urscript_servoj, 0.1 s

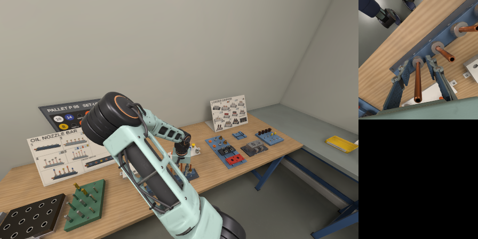R joints -40 46 -60 129 64 44 141, 393 -68 76, 0 0 -100, 44 90 0, 43. Torso joints 404. Base. Camera 3 102 740, 77 -31 -55, -37 -93 0
servoj([-0.6965, 0.8084, -1.0468, 2.2466, 1.1109, 0.7736, 2.4529])
rq_move(176)
set_torso([0.404])
set_base([0.000, 0.000, 0.0000])

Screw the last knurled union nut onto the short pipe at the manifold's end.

servoj([-0.6939, 0.8078, -1.0490, 2.2437, 1.1064, 0.7763, 2.4529])
rq_move(170)
